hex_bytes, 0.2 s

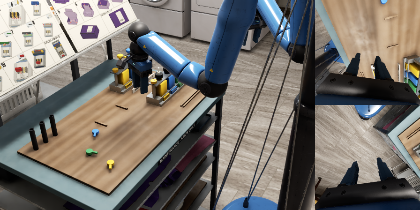R 387 736 1670, -6 99 15, -92 0 -40, 53. L -87 766 1331, -2 100 3, -54 -4 84, 42. Base. Camera 941, -2 54 84, 100 3 0

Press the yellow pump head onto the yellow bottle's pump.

8008008008008008006FAA2E68C8D68667F256C8E2800800800
